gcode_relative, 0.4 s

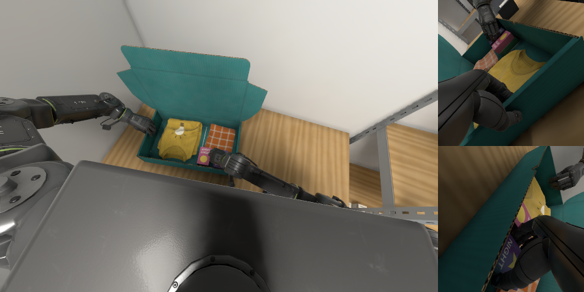R 329 45 847, 40 -16 -90, 16 98 -10, 51, tips 13 6 105, 18 69 105, 4 70 105, -10 71 102, -23 67 91. L 388 408 865, 0 -4 -100, 4 100 -4, 5, tips 13 -31 104, 18 -49 105, 3 -49 104, -11 -48 103, -24 -47 91. Base. Camera 111 13 1490, 40 7 -91, 18 -98 0

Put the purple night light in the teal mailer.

T1 G91 G1 X0.4 Y-2.0 Z0.2 A0.0 B0.0 C0.0 S55.9
T1 M100 (thumb) -0.1 -21.0 1.1
T1 M100 (index) 0.2 12.8 0.8
T1 M100 (middle) 0.4 9.4 0.8
T1 M100 (ring) 0.3 5.7 0.2
T1 M100 (little) -0.1 3.3 0.0
T2 G91 G1 X0.0 Y0.0 Z0.0 A0.0 B0.0 C0.0 S0.0
